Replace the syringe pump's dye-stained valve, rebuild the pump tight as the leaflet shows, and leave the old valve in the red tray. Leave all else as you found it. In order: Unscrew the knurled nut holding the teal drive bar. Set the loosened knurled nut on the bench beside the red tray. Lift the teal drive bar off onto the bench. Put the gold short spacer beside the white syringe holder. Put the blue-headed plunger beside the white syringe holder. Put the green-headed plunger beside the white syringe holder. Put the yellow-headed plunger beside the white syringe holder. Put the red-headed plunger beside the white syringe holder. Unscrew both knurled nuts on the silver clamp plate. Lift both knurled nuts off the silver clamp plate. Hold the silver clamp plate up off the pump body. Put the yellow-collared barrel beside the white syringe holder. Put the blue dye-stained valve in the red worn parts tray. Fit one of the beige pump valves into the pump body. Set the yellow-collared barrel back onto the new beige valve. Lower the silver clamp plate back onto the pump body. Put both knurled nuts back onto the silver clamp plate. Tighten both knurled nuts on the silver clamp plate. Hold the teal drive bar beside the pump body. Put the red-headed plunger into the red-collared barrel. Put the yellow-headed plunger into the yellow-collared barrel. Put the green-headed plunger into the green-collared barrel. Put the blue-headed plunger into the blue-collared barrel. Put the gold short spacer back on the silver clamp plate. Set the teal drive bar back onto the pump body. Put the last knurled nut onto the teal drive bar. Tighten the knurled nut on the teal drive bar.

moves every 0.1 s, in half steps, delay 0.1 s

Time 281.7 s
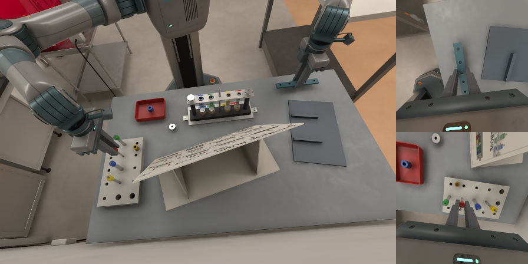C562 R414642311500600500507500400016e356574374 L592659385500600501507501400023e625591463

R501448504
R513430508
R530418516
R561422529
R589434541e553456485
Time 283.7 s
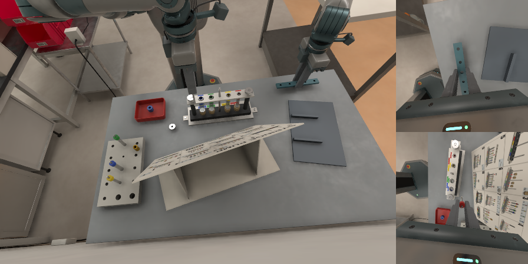C562 R493603344499600500506500400016e415545370 L592659385500600501507501400023e625591463

R626472556
R626490556
R620508553
R599536544
R572556532
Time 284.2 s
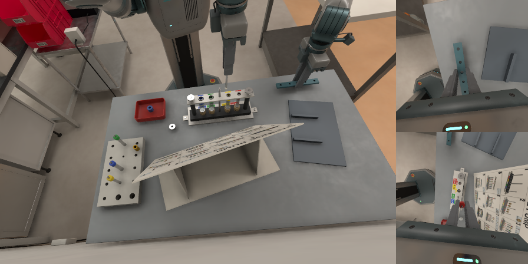C562 R521602355499600500507500400016e439544375 L592659385500600501507501400023e625591463

R540560520
R517552510
R503534505
R500520502
hold
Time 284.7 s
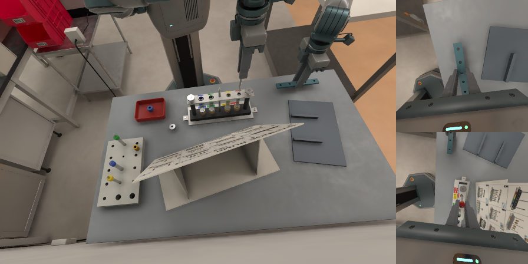C562 R526611357500600500506500400016e443548373 L592659385500600501507501400023e625591463

hold
hold
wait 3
R495498503
R494498503
hold
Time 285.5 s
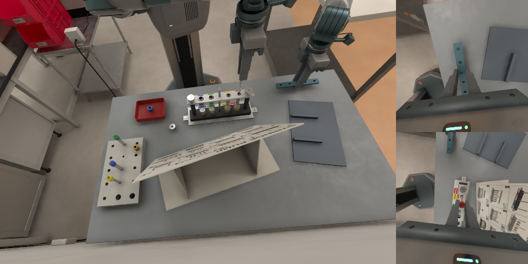C562 R527612358500600500507500400016e442549373 L592659385500600501507501400023e625591463

hold
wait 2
R498504500
R498512502
R498514502e506504499
R496510501
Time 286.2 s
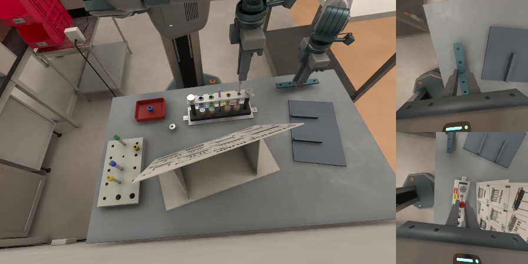C562 R526613358500600500507500400016e442549373 L592659385500600501507501400023e625591463

R496504501
hold
hold
hold
R498510502
R498526502
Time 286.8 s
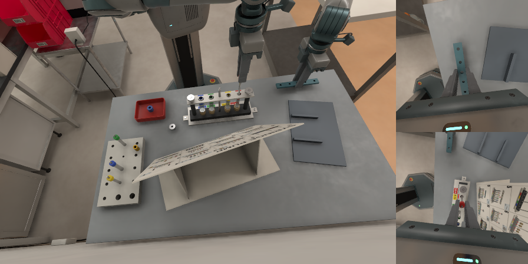C562 R526615358500600500506500400016e442549373 L592659385500600501507501400023e625591463

R498544502
R496556501
R496562501
R496562501
R496554501
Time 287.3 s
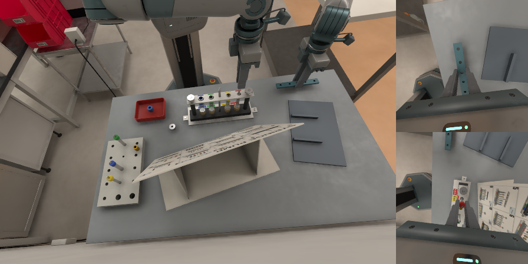C562 R526626358500600500507500400016e442554370 L592659385500600501507501400023e625591463

R498544502
R498528502
hold
R498506502
hold
